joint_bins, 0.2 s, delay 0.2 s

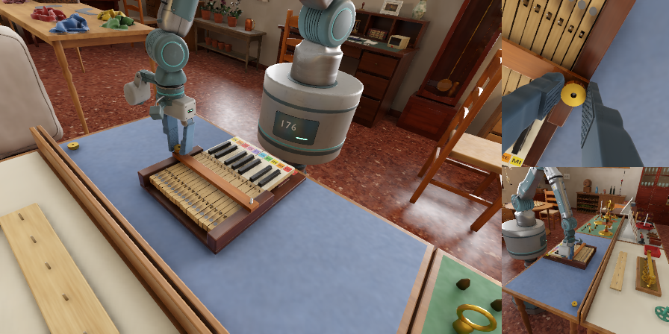R joints 33 43 114 1 22 154, 445 -267 801, 1 0 -100, -12 -99 0, 27. Torso joints 183. Base. Camera 920 119 1196, -76 -25 -60, -39 92 10

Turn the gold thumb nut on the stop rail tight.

128 128 128 128 128 131 119 128 128 128 128
